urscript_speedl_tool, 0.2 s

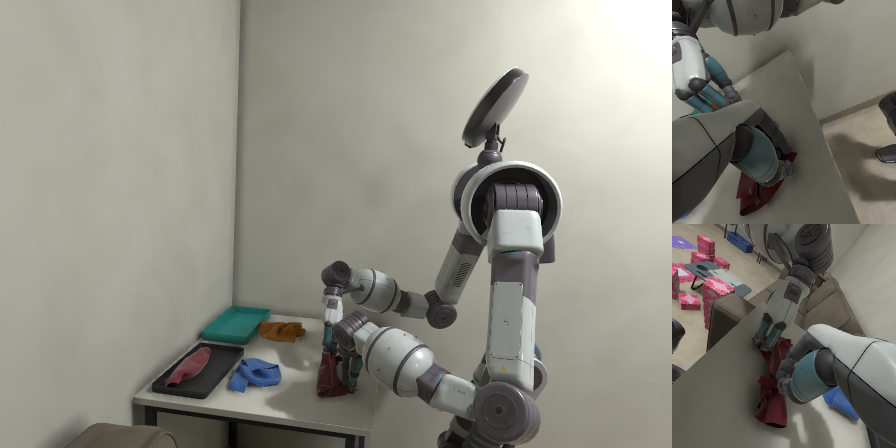R 26 626 1444, 0 100 -1, -16 -1 -99, 0, tips 21 54 151, 30 68 154, 6 64 153. L 87 684 1313, 0 100 0, 7 0 -100, 13, tips 21 -41 153, 30 -74 155, 6 -75 154. Base. Camera 704, 1 14 99, 100 -6 0

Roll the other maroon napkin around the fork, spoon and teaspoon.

speedl(in_tool([0.014, -0.004, 0.005, 0.00, 0.00, 0.00]), a=5) # right
rq_move(255) # right
set_thumb([0.000, 0.000, 0.000]) # right
set_index([0.000, 0.000, 0.000]) # right
set_middle([0.000, 0.000, 0.000]) # right
speedl(in_tool([0.003, 0.010, 0.002, 0.00, 0.00, 0.04]), a=5) # left
rq_move(227) # left
set_thumb([0.000, 0.000, 0.000]) # left
set_index([0.000, 0.000, 0.000]) # left
set_middle([0.000, 0.000, 0.000]) # left
set_base([0.000, 0.000, 0.00])
